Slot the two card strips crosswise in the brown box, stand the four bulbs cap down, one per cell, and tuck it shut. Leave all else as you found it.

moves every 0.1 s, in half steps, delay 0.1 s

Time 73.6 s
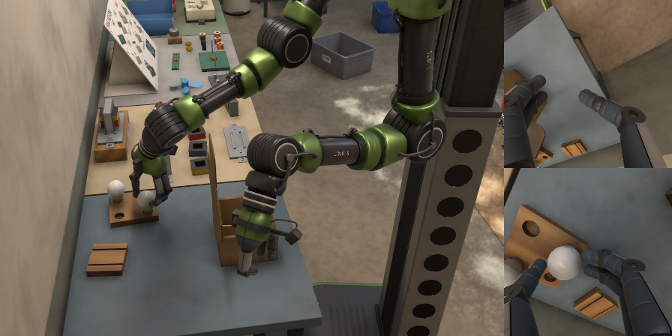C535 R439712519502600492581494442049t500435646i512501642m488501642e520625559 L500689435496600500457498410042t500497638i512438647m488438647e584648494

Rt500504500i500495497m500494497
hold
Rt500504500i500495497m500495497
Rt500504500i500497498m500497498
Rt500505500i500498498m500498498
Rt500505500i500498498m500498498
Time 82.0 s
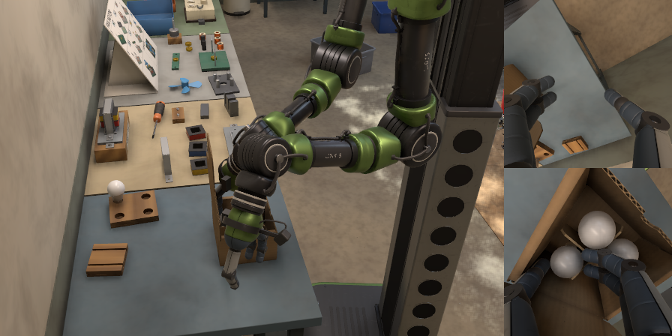C535 R492709500502600492580494440045t500439646i512501642m488501642e553643565 L491689437495600502453500412062t500532646i512452647m488454647e578649490

R505428505 L371504551509520505500i500511500m500512500
R509418521498498502500 L373502567509522503500i500512500m500510500
R515418540498496502500 L380500582509520503500i500505500m500505500
R520430572498492502500 L390498597506520501500i500505500m500504500
R520444600502488502500 L400496609506518501500t500498500i500501500m500501500
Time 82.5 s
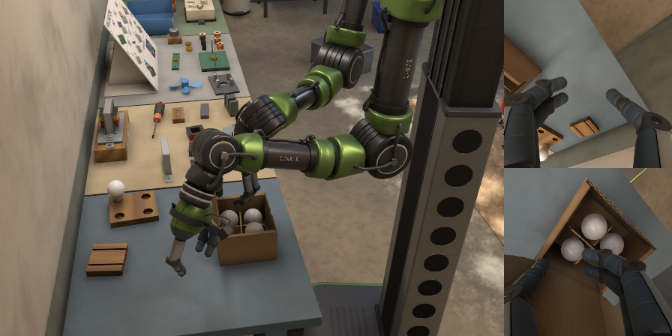C535 R493695505501600492581494442045t500439646i512501642m488501642e556645571 L466691450495600508441504419050t500533646i512465647m488466647e562650483

R516462623504484501500 L412496618504518499500t500500499i500503500m500502500
R508474635506480501500 L419496625502516500500t500501500m500501500
R492484637507478503500 L426498630500516498500t500501500
R480488637507476503500 L433498635500514500500
R463492634507474505500 L437498636498514500500
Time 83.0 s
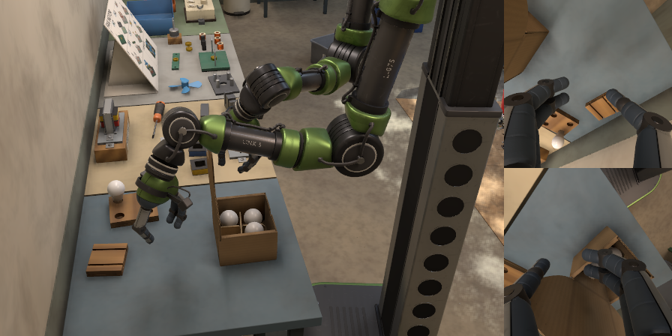C535 R493690530501600495588497452045t500439646i512501642m488501642e566649587 L450690474497599509432505427048t500533645i512467647m488468647e549648484

R452494631507472505500 L439496638498512500500
R444494627507470507500 L442496639498512502500
R442496619507472507500 L442498639498512502500
R451496599505478507500 L442500639498514502500
R462496575505484507500 L441502637499514504500
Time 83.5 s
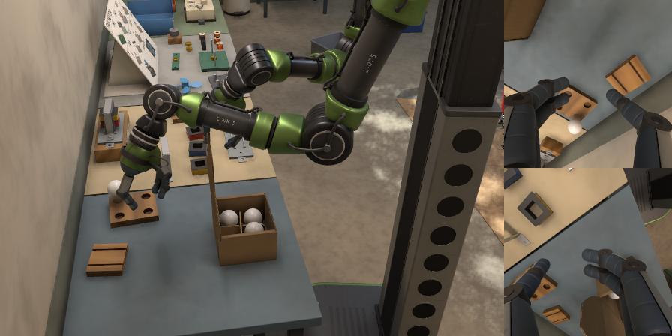C535 R483689554498600498595501469045t500439646i512501642m488501642e572650595 L438690500497600508426503433048t500533645i512467647m488468647e537644491

R479498546503490506500 L439502636499512504500
L439506634499512504500
L438512630500512502500
L439520623500512500500
L446532606501512496500
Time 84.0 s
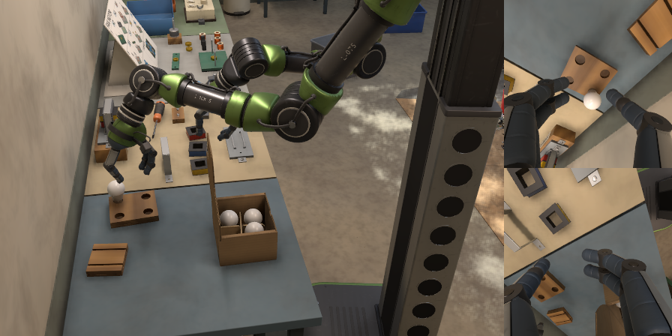C535 R480689560496600500596504474045t500439646i512501642m488501642e574650596 L425693526496600507421501439048t500533645i512467647m488468647e522636502

L455540586501510494500
L469540560501508494500
L481534535501504494500
L493522517
hold
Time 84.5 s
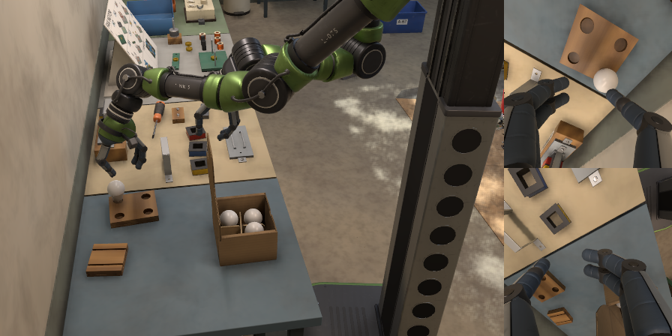C535 R480689560496600500596504474045t500439646i512501642m488501642e574650596 L418700538501600507418505443048t500533645i512467647m488468647e510626510

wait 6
R502500498
hold
hold
R502498498
hold
hold
Lt500511501i500504501m500503501
